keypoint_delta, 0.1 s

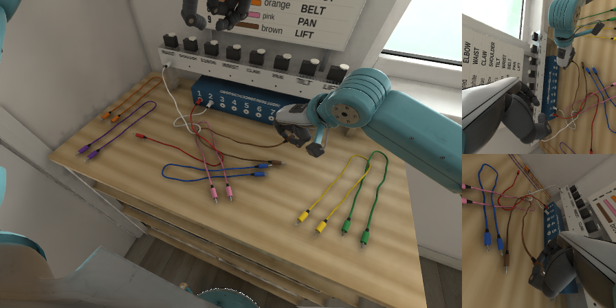R 152 384 342, 18 98 10, -63 4 78, 1, tips 18 34 106, 18 56 108, 6 45 63. L -37 124 341, -46 87 17, -75 -28 -60, 10, tips 18 -29 107, 18 -65 108, 6 -43 74. Base. Camera 450, 0 79 61, 100 0 0

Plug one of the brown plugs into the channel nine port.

R520504507484503514483502500t501512493i502488492m500501500 L500500500497499498503502503i500500500m500500500 B500500500
